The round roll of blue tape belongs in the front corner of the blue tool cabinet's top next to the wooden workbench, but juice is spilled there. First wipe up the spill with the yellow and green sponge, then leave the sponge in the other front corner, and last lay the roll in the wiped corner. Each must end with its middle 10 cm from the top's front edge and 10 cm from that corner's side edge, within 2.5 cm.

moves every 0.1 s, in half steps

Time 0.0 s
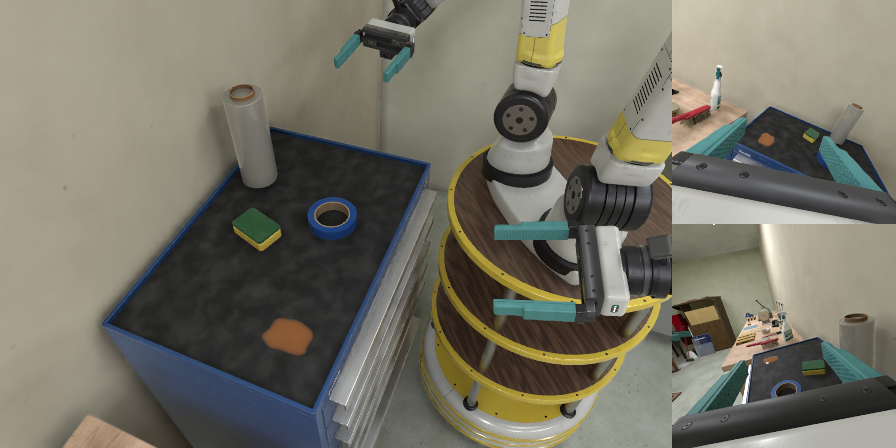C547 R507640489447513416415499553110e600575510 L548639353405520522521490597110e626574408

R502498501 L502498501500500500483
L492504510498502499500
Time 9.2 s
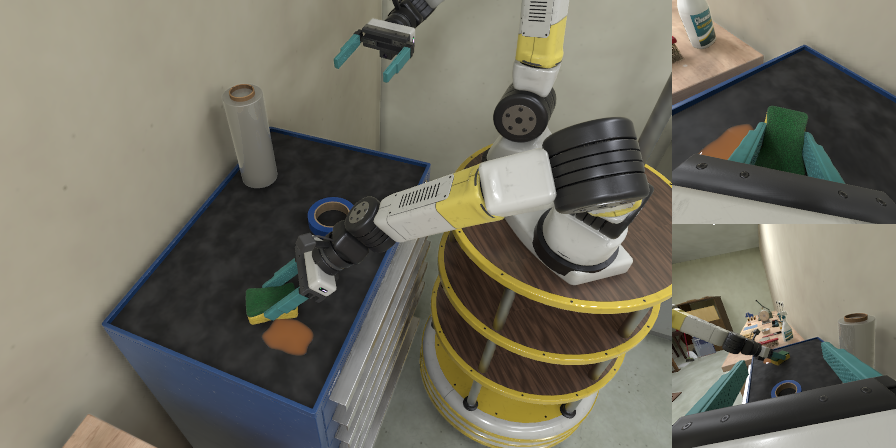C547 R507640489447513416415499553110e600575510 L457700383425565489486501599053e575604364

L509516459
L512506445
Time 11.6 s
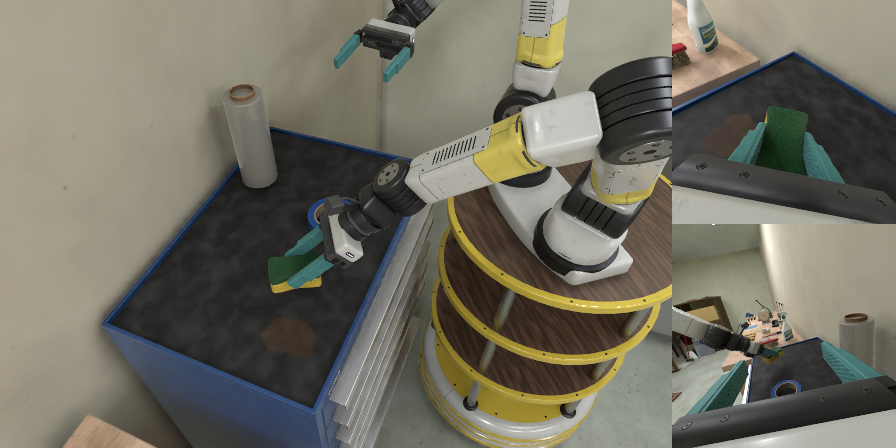C547 R507640489447513416415499553110e600575510 L469686391425565489486500599053e588591373

hold
hold
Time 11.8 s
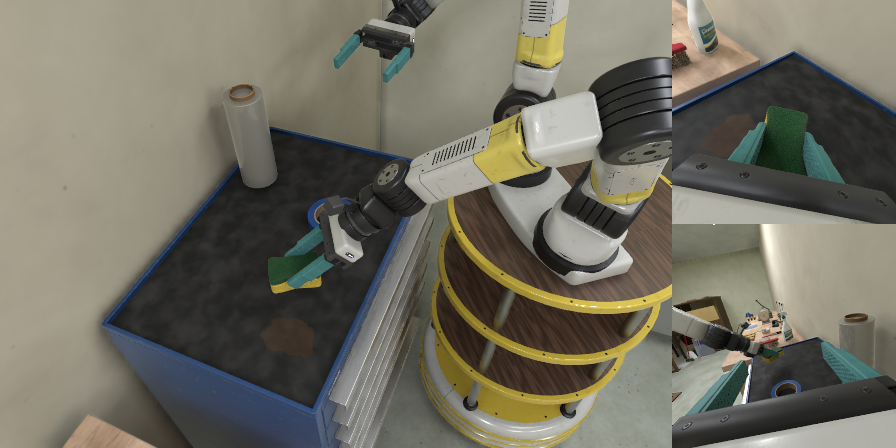C547 R507640488447513416415499553110e600575510 L469686391425565489486500599053e588591373

hold
hold
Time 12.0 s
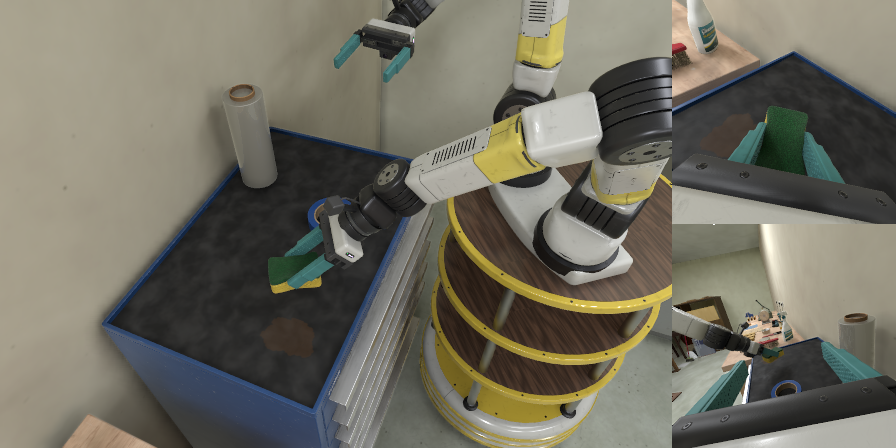C547 R507640489447513416415499553110e600575510 L469686391425565489486500599053e588591373

hold
L514498517
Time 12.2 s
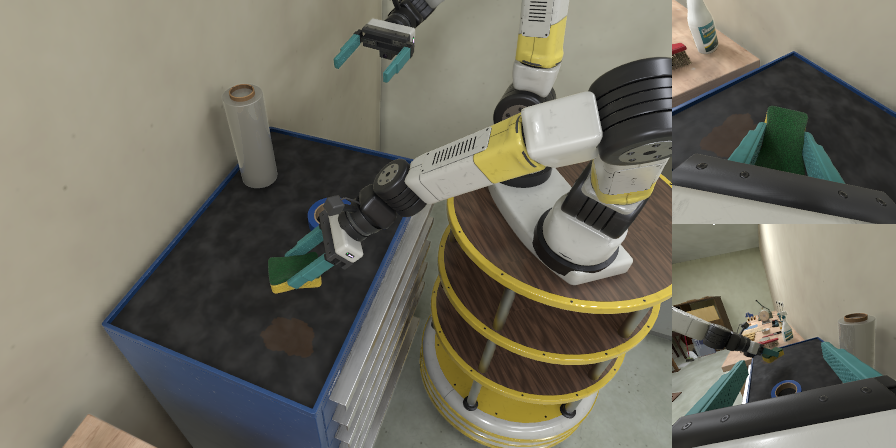C547 R507640488447513416415499553110e600575510 L470687392425565489486500599053e588591373

L527498538
L539498562
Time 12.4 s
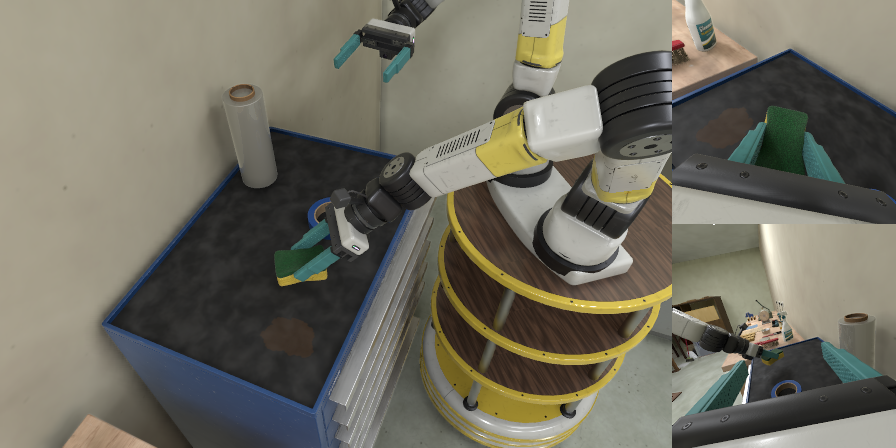C547 R507640488447513416415499553110e600575510 L472686395424565489486500599053e589590374

L547500580
L552500588
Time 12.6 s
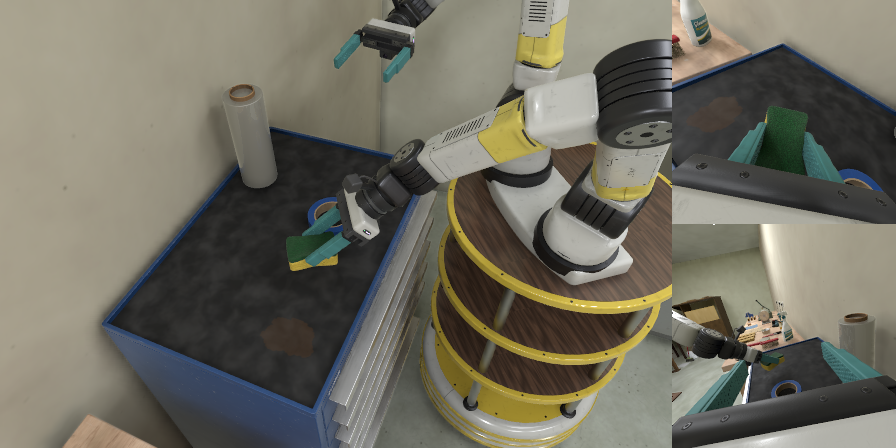C547 R507640489447513416415499553110e600575510 L479687407424565489486500599053e589588377

L554498589e496488528
L556498590
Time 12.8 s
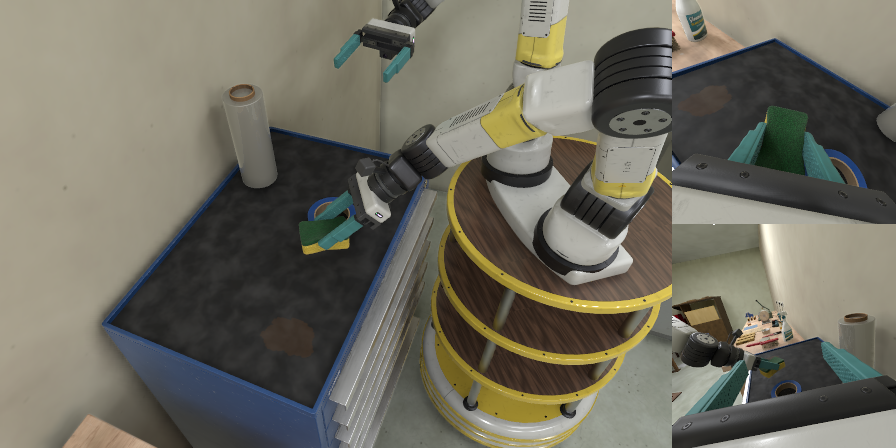C547 R507640489447513416415499553110e600575510 L485686417424564489486500599053e589587381

L556500590
L553498591
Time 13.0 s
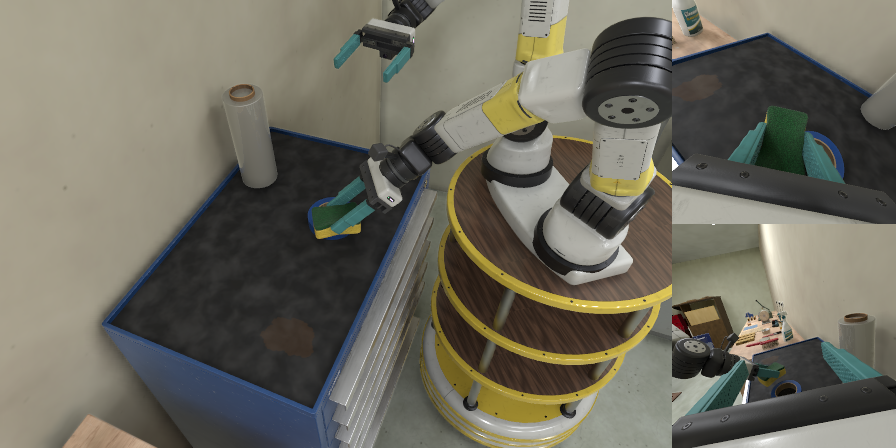C547 R507640489447513416415499553110e600575510 L491687427424564489486500599053e588586385

L553498591
L556500590
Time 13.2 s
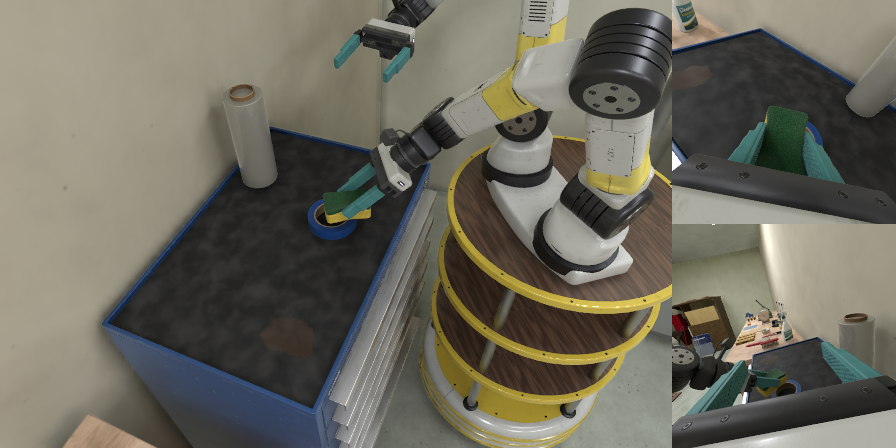C547 R507640489447513416415499553110e600575510 L497686437424564489486500599053e586585389

L554500589
L553500591e460508535
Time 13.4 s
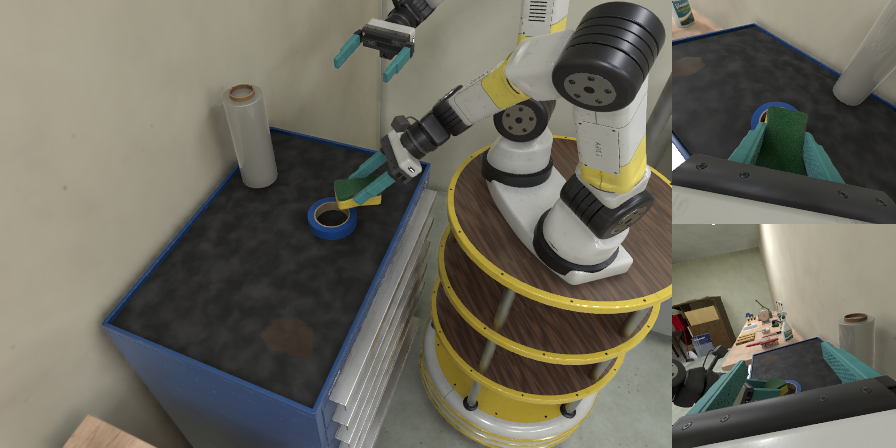C547 R507640489447513416415499553110e600575510 L502686447424564489486500599053e583585393

L554502589e453512540
L553512586e443518551
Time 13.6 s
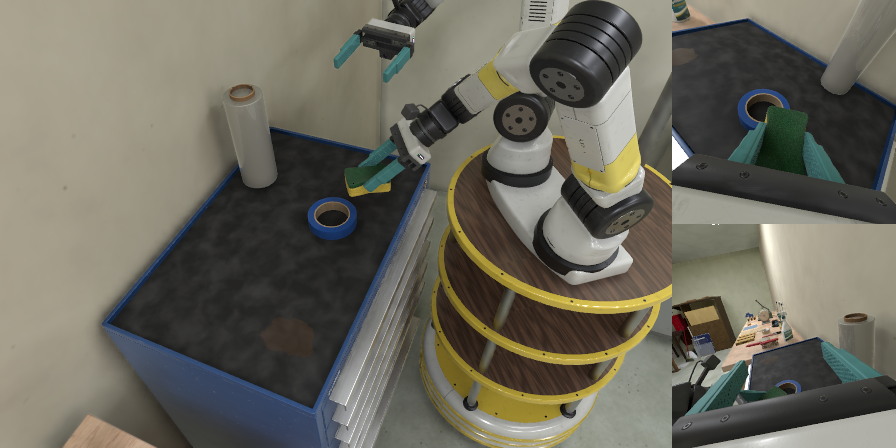C547 R507640489447513416415499553110e600575510 L508687457424564489486500599053e578586398

L550526584500502500500
L539546567
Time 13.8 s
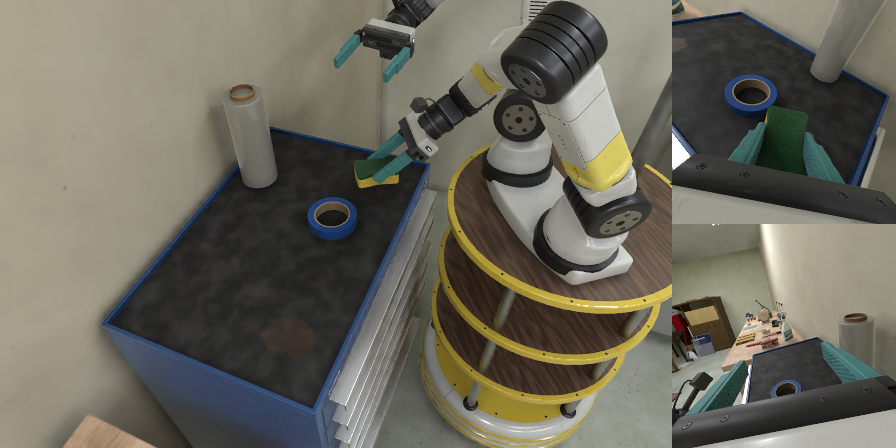C547 R507640489447513416415499553110e600575510 L513691466424564490487500599053e571589405

L530560546
L518552526
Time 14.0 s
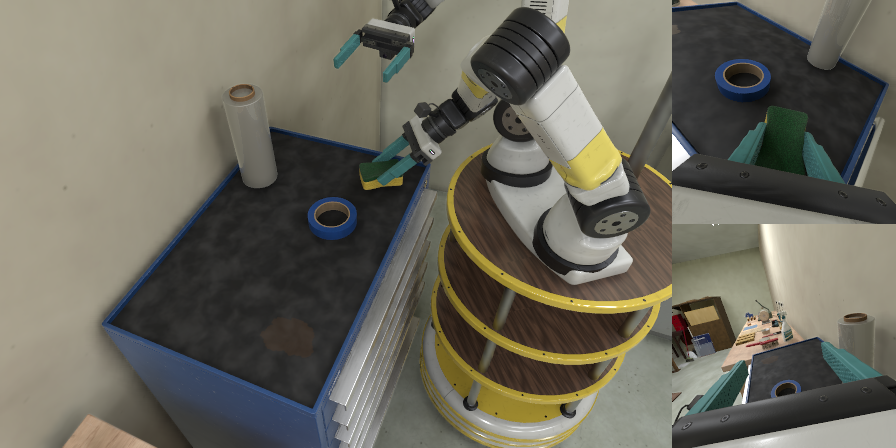C547 R507640489447513416415499553110e600575510 L516698471424564490487500599053e562593412

L509536509500500500534
L504516500
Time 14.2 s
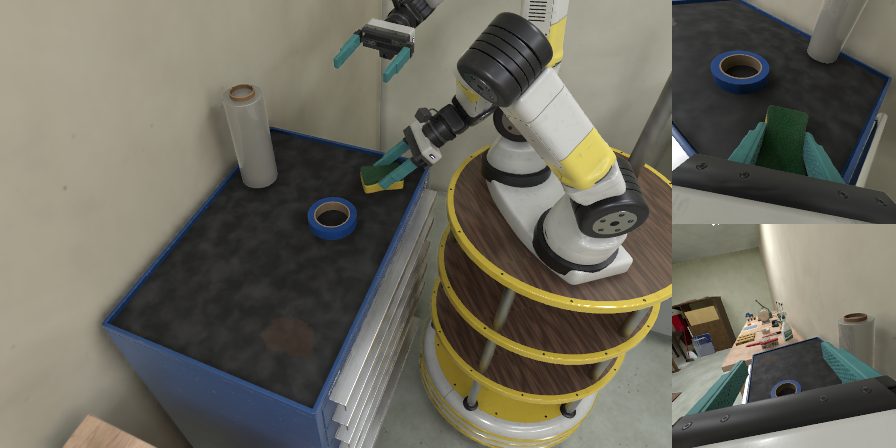C547 R507640489447513416415499553110e600575510 L516701471424564489487501599053e558596416

hold
L503500499
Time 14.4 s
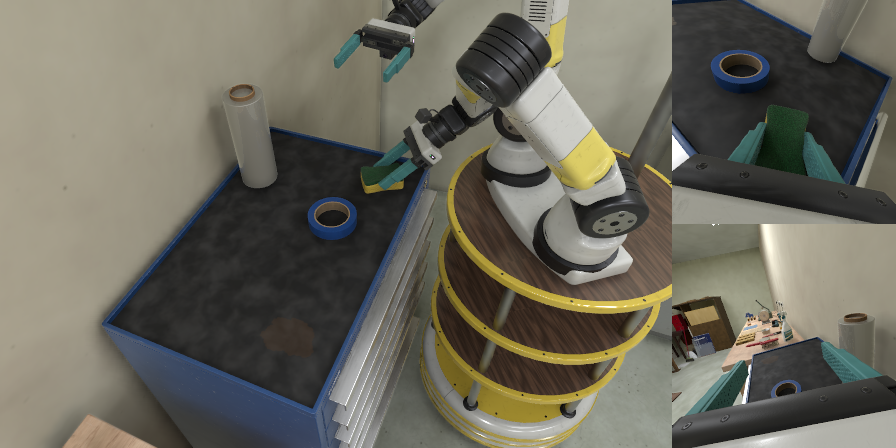C547 R507640489447513416415499553110e600575510 L516701471424564489487501599057e558597416

hold
hold
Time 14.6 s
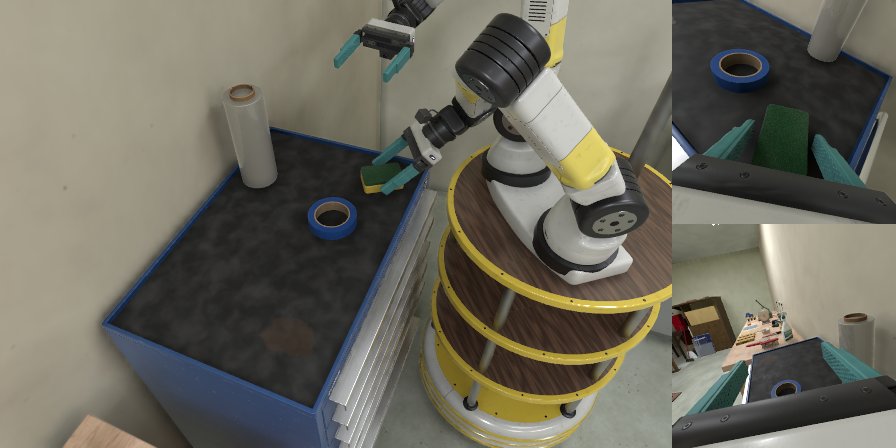C547 R507640489447513416415499553110e600575510 L516701471424564489487501599087e558597416

hold
hold
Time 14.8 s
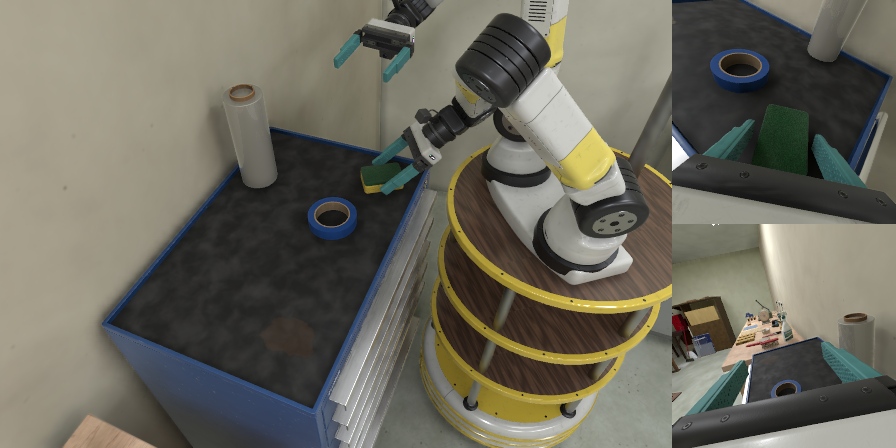C547 R507640489447513416415499553110e600575510 L516701471424565490487501599087e558597416

hold
hold
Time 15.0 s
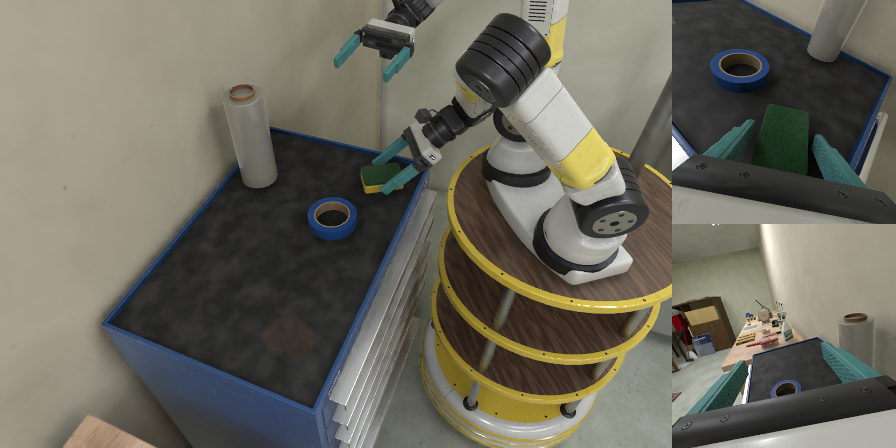C547 R507640489447513416415499553110e600575510 L516701471424565490487501599087e558597416

hold
hold
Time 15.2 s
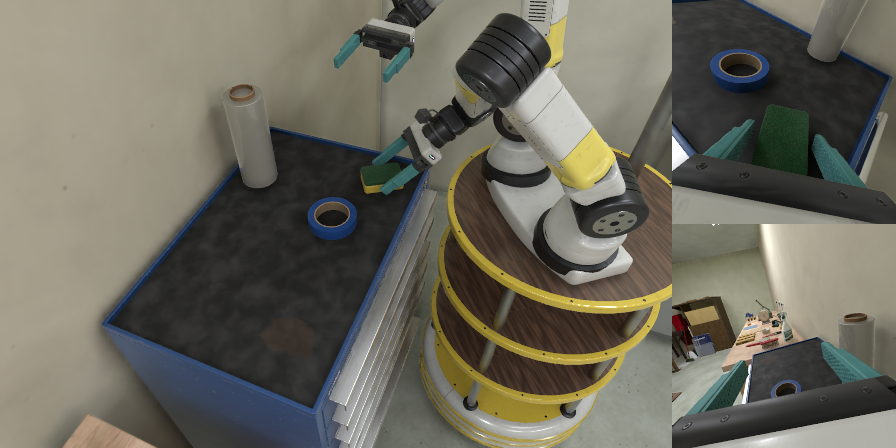C547 R507640489447513416415499553110e600575510 L516701471424565490487500599087e558597416

L502498496
hold
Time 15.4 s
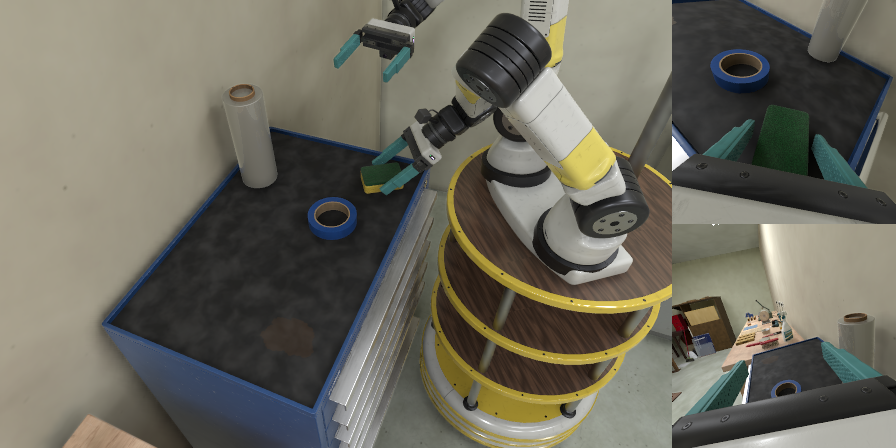C547 R507640489447513416415499553110e600575510 L516701471424565490487500599087e558597416

hold
hold
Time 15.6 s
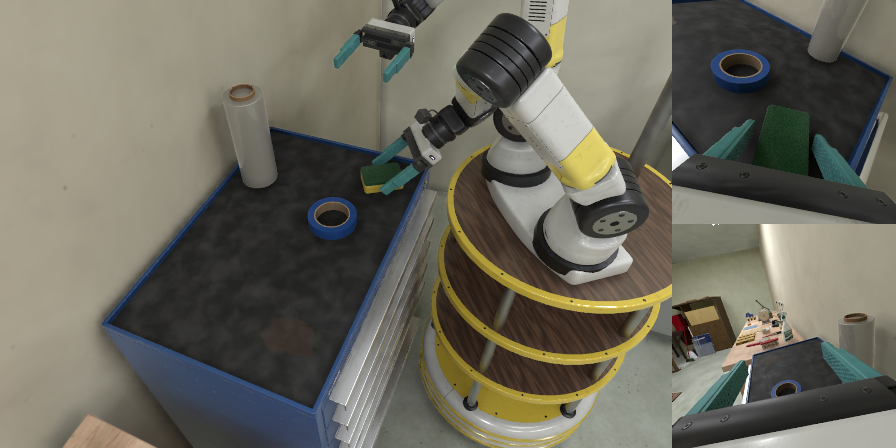C547 R507640489447513416415499553110e600575510 L516701471424565490487500599087e558597416

L503478499
L499454493e534474471
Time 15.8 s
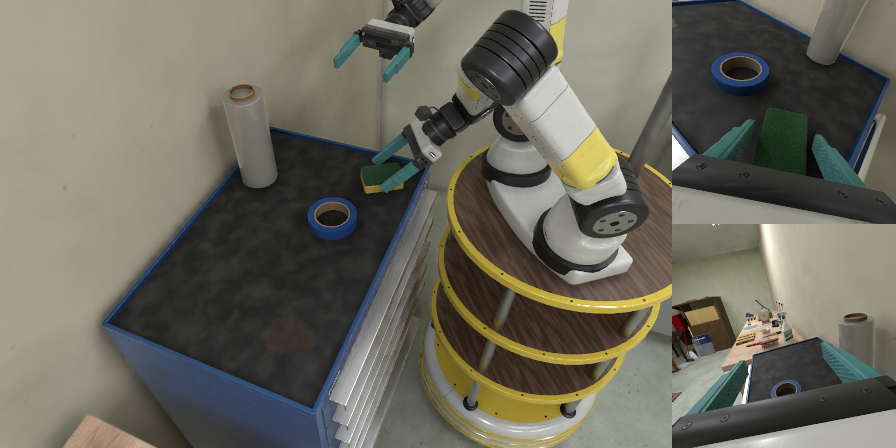C547 R507640489447513416415499553110e600575510 L516698471424565490487500599087e560595415

L488440473501500498500
L472440451501502498461
